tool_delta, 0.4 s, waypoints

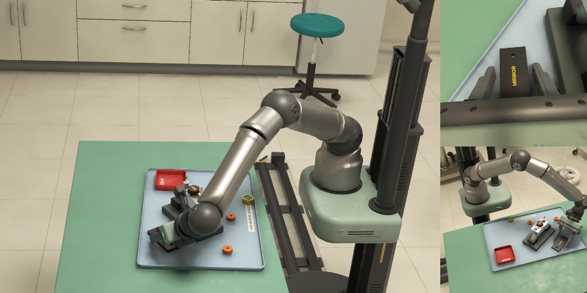R -79 1083 1515, -45 66 60, 80 0 60, 56. Camera 1106, 3 47 88, 100 -6 0

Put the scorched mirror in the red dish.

R562506448500499500500
